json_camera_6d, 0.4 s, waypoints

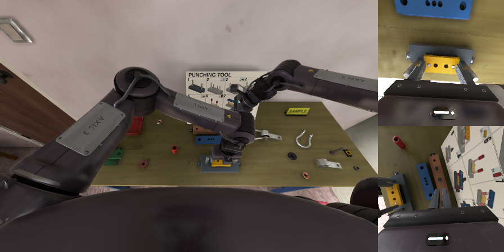R 191 -49 627, -41 42 81, 20 -82 53, 7. L 152 159 594, 2 54 84, 100 -1 -2, 77. Base. Head 0 57. Camera 654, 0 -54 -84
{"right": {"position": [0.191, -0.049, 0.627], "rotation": [-0.888, -0.381, -0.257, 0.201, -0.824, 0.529], "gripper": 0.007}, "left": {"position": [0.152, 0.159, 0.594], "rotation": [0.004, -0.842, 0.539, 1.000, -0.005, -0.017], "gripper": 0.077}, "base": [0.000, 0.000, 0.000], "head": [0.000, 0.995]}

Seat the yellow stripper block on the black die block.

{"right": {"position": [0.191, -0.050, 0.628], "rotation": [-0.889, -0.381, -0.255, 0.201, -0.824, 0.529], "gripper": 0.008}, "left": {"position": [0.150, 0.166, 0.604], "rotation": [0.012, -0.841, 0.540, 1.000, 0.022, 0.013], "gripper": 0.077}, "base": [0.000, 0.000, 0.000], "head": [0.002, 0.992]}
